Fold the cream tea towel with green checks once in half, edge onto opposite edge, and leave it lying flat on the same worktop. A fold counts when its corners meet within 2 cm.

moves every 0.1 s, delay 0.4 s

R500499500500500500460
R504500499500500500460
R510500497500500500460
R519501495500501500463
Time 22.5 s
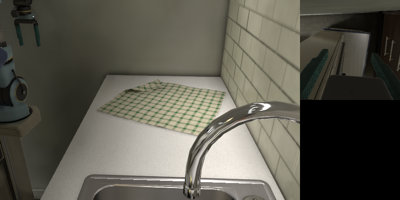C526 R356589580500600500599500483080e365508493

R528502493500502500500
R538503491500502500500
R548503489500502500500
R554504488500503499500
R557504487500503499500
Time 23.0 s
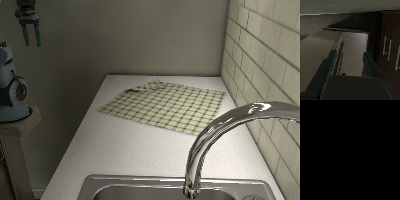C526 R364589578500600500598500482040e365508491

R558504486500503499500
R558505486500503499500
R558505487500503499500
R559504487500503499500
R559504486500503499500
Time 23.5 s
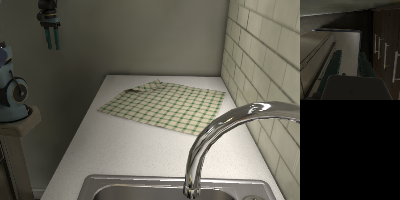C526 R393592572500600500597500477030e366508489

R558505486500503499500
R558505487500503499500
R558504487500503500500
R559504487500503500500
R559505486499503499500
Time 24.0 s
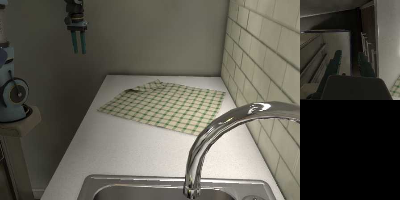C526 R426595565501600500596499471030e373508497

R558505486499503499500
R558505487500503499500
R558505487500503499500
R558504486500503499500
R558504487500503499500
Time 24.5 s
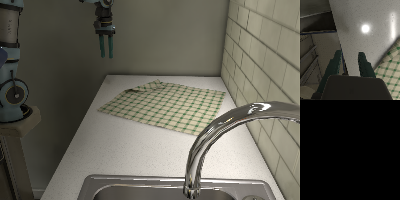C526 R458597558500600499594499466030e387512509

R558505487500503499500
R555507487500503499500
R550510488500503499500
R542515490
R534521492e528522507
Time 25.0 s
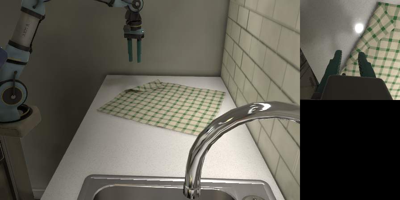C526 R491600552501600499592499460030e409522519

R528525494e523520506
R523526495e520518504
R517522495e516515502
R511516497
R506508498
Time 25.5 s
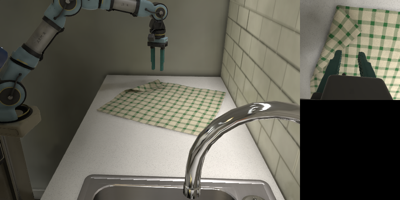C526 R513610547501600499591499458030e427535523

R502502499
hold
hold
hold
hold
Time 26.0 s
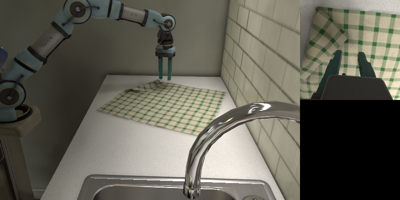C526 R519618546501600499591498458030e433540523

R499498499
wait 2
R499499500
R499503503
R498508506
R497514510
R497518512
R497518510
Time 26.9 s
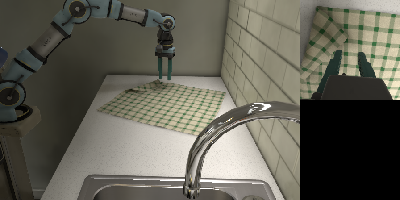C526 R519618546501600499591498458030e433540524

R498514506
R499511503
R499510500
hold
R500501499
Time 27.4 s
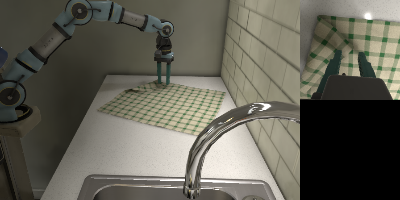C526 R518627551501600499591498458030e433543527

R500499500
hold
hold
R499501499
R499503499
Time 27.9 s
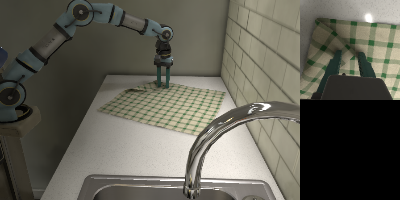C526 R518630551501600499591498458030e434543527

R500502500
hold
hold
R498502501500500500494
R496502501
R495502502500500500494
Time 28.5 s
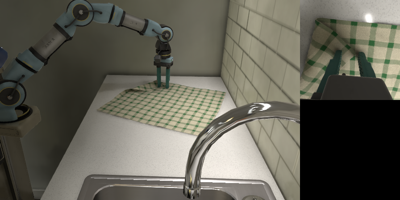C526 R518630551501600499591498458030e434543527

R496502501500501499494
R496502501
R497502501500500500494
R496501502
R497500501500500500496
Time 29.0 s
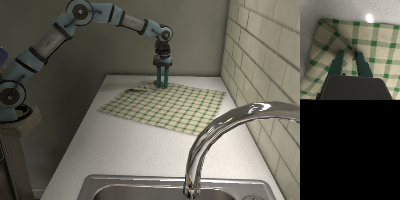C526 R516630552501600500591499458019e433542527

R497500501
R498499500500500500497
hold
hold
R499494497
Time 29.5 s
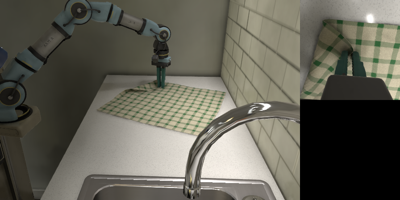C526 R515630553501600500590499457006e432541527

R499488493500500500497
R499483488
R499481486500501500500
R499483484502506502500
R499488483504511505500
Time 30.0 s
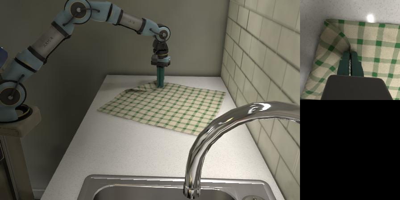C526 R514629552501600500590499457002e431540526

R499490482505514507500
R499491481505516507500
R498493480506516507500
R498493480506516507500
R498494479506516507500
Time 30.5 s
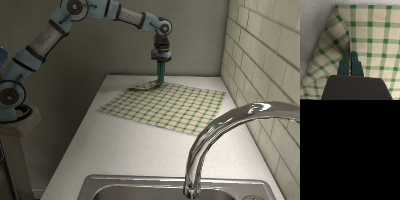C526 R514621544497600504585505447002e432538520

R497495479506516506500
R495496476506516505500
R494497475505517504500
R492498475505517504500
R491498476506517503500
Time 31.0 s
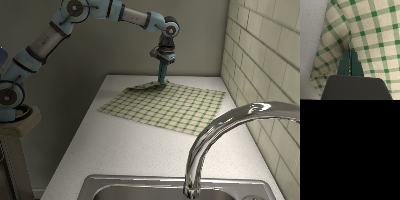C526 R513618533486598517563522426002e435537512

R490498476506517502500e489488488
R489499476506517502500
R488499475505517501500
R488500474504517501500
R487503474503517501500
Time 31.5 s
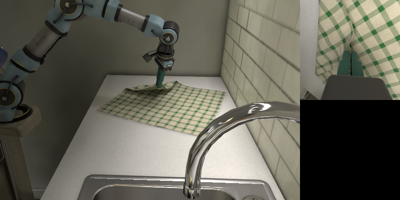C526 R510616519487594532535534413002e431532503

R485506474502518501500
R484507474500518500500
R482509475500518500500
R479510477500518500500
R477509477499518500500
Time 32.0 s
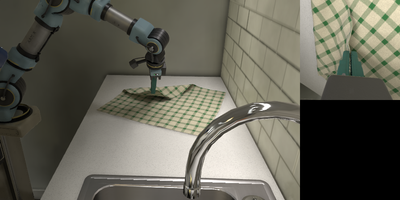C526 R503618505498591542504542410002e423525497

R475508481498518501500
R473506485497518501500
R472504489496517502500
R472503490495517503500
R472502493494516504500
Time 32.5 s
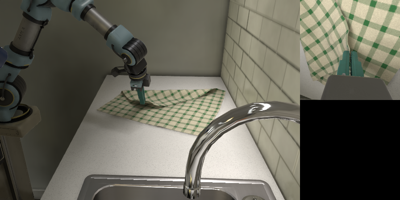C526 R493623492513591540473542414002e411518494

R473500496493515505500
R473499499492515507500
R473498501493516507500
R474497503493516507500
R475496505494515508500
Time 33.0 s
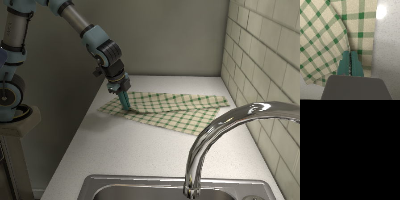C526 R477625487519594527444533424002e395512494

R477497507495515508500
R479497509496516507500
R481497509496516506500
R484497509497515506500
R485497509498514506500
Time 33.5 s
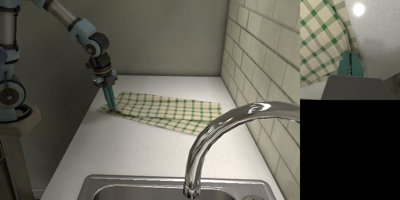C526 R463624488511599509421515440002e383509493

R488497507498512505500
R493498504499507503500
hold
hold
R500500499
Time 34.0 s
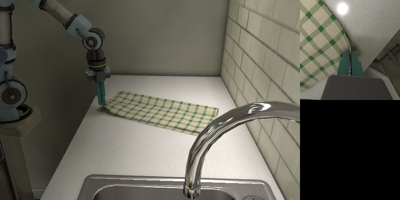C526 R454623493502600501407502464002e379508491

hold
hold
R500503500
R500507499
R500509499
R500510499
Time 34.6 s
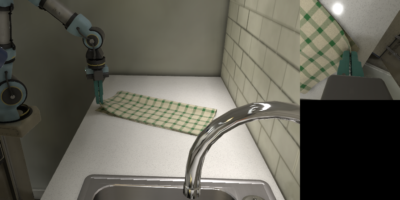C526 R453623493500600500405500468002e379508491

R501510499
R501508499
R500504499
hold
hold
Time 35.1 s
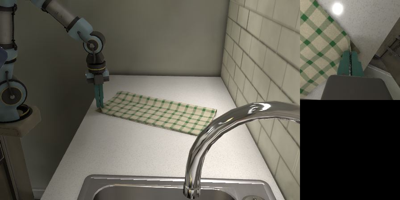C526 R453628493500600500405500468002e382509494

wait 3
R501500500
hold
R500500500
hold
hold
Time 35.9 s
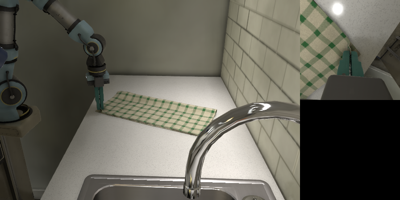C526 R453629493500600500405500468002e383509495

R500499500500500500514
hold
hold
hold
R499500500
R495500498
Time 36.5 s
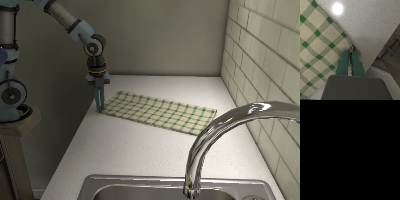C526 R453629493500600500405500468014e383509495

R492500497
R490500497
R490501497
R494504497
R497506499
R499504500
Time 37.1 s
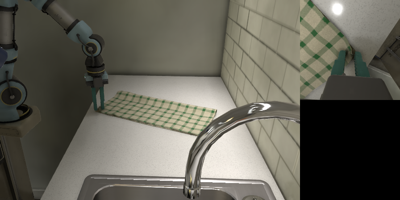C526 R451629492500600500405500468016e381509493

hold
hold
R499496500500500500534
R499489500
R500480499
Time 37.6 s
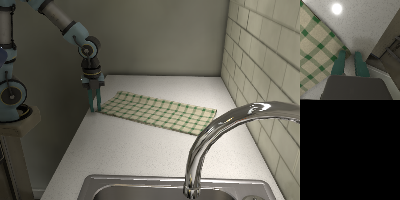C526 R449631491500600500405500468016e380509492

R500472499
R498468497
R497465493
R495461489
R493457486
R493460486
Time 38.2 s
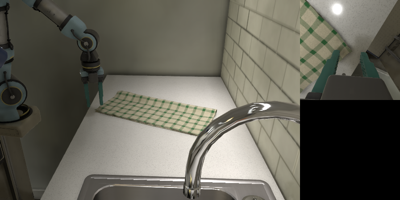C526 R448621491500600500405500468047e372508486

R494467488
R496477491
R497485494e495502493
R499492497e498501495
hold
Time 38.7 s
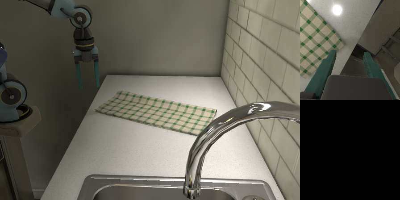C526 R445599484501600500405501468050e359509476

hold
hold
hold
hold
hold
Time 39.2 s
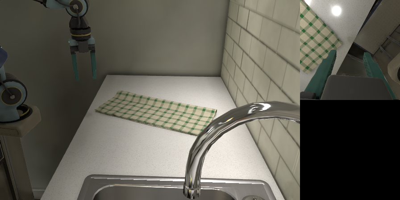C526 R444594482500600500405500468050e357509474

hold
hold
hold
hold
hold
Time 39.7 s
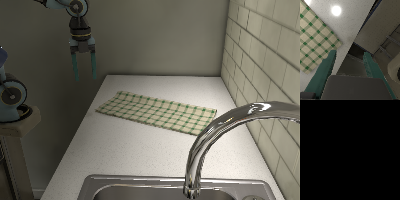C526 R444594482500600500405500468050e357509474

hold
hold
hold
hold
hold
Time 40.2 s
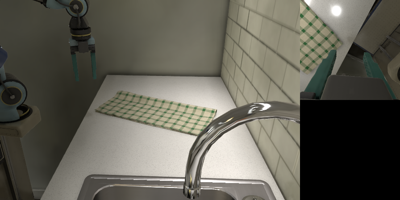C526 R444594482500600500405500468050e357509474

done
